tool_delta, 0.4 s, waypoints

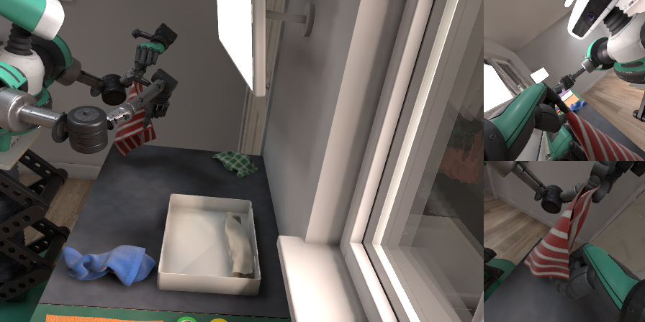R -244 625 1478, -23 97 -1, -8 -1 100, 14, tips 15 26 124, 15 67 125, 6 43 75, -10 40 66, -21 39 59. L -281 469 1514, -13 81 -57, 17 58 80, 0, tips 8 -43 122, 18 -46 122, 7 -45 63, -10 -43 56, -22 -42 51. Base. Camera 808, 6 44 90, 99 -13 0

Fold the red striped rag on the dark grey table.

R502500496500500500492t500505500i500495500m500500500r500501500l500500501 L500500500t510486495i502511495m500500501r500501500l501501501 B500500500
